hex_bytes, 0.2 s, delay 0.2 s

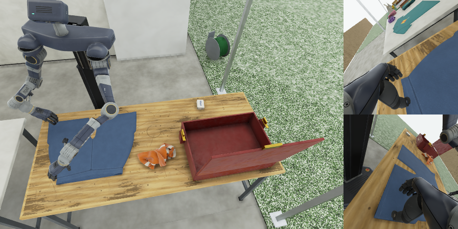R -806 1183 830, 0 100 0, 100 0 1, 59, tips 15 11 125, 21 86 126, 4 85 126, -12 85 122, -28 87 109. L -610 1179 461, 0 100 0, 93 0 36, 60, tips 15 -10 125, 21 -84 126, 4 -85 125, -12 -85 121, -28 -88 109. Base. Camera 1262, 2 80 60, 100 -3 0

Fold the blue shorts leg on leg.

8067FD8068008008005FD8008008008008008008008008008008008008008008008008008008008008005ED800800800800800800800800800800800800800800800800800800
